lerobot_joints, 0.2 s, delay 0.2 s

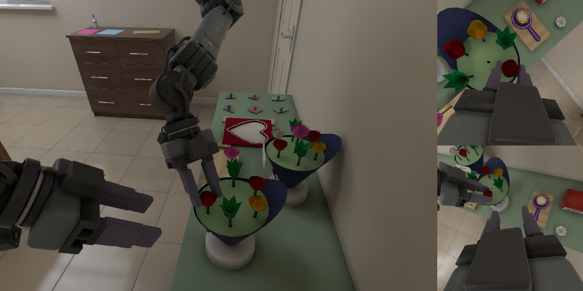R joints 67 71 -116 117 0 -8 62, 428 -209 280, 49 58 -65, 77 -64 0, 50. L joints 44 19 -89 95 -23 -57 88, 439 -64 196, 51 -27 -82, -48 -88 -1, 36. Torso joints 645. Base. Camera 620 -358 559, -38 72 -58, 88 47 0
{"right_j1.pos": 67.4, "right_j2.pos": 71.2, "right_j3.pos": -116.0, "right_j4.pos": 117.4, "right_j5.pos": 0.3, "right_j6.pos": -8.4, "right_j7.pos": 62.0, "right_grip.pos": 53, "left_j1.pos": 43.8, "left_j2.pos": 19.4, "left_j3.pos": -89.1, "left_j4.pos": 95.0, "left_j5.pos": -23.0, "left_j6.pos": -57.5, "left_j7.pos": 87.9, "left_grip.pos": 38, "t1.pos": 645.4, "forward.pos": 0.0, "left.pos": 0.0, "turn_left.pos": 0.0}

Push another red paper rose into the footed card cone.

{"right_j1.pos": 67.4, "right_j2.pos": 71.2, "right_j3.pos": -116.0, "right_j4.pos": 117.4, "right_j5.pos": 0.3, "right_j6.pos": -8.4, "right_j7.pos": 62.0, "right_grip.pos": 53, "left_j1.pos": 43.7, "left_j2.pos": 19.6, "left_j3.pos": -88.9, "left_j4.pos": 95.1, "left_j5.pos": -23.3, "left_j6.pos": -57.6, "left_j7.pos": 88.0, "left_grip.pos": 50, "t1.pos": 645.2, "forward.pos": 0.0, "left.pos": 0.2, "turn_left.pos": 0.0}
